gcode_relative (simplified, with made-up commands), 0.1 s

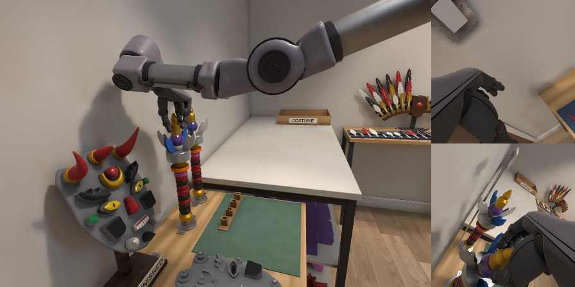R 662 -321 349, 0 0 -100, -19 -98 0, 32, tips 14 22 124, 22 69 125, 5 69 125, -12 43 56, -28 40 52. L 593 424 282, 0 0 -100, -100 0 0, 96, tips 15 12 123, 26 -105 124, 5 -106 125, -16 -106 122, -40 -102 103. Base. Camera 307 264 500, 35 -89 -30, -94 -34 -6

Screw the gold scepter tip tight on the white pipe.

T1 G91 G1 X0.3 Y0.2 Z-0.1 A0.0 B0.0 C10.4 S36.6
T1 M100 (thumb) 0.6 0.9 0.0
T1 M100 (little) 0.5 -0.7 1.7
